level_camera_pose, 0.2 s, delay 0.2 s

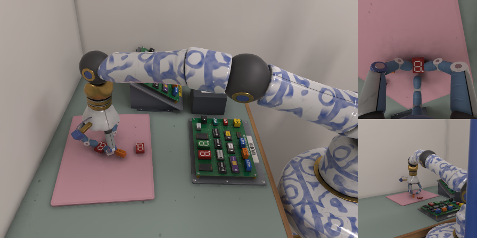R -178 579 580, -5 100 2, -58 -5 81, 28, tips 0 -19 134, 19 12 133, -21 12 133. Base. Camera 594, 4 63 78, 100 -6 0
R456645395495600502442495581028t500500500i500500500m500500500 B500500500

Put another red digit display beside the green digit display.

R456642395495600502442495581014t500503499i497497499
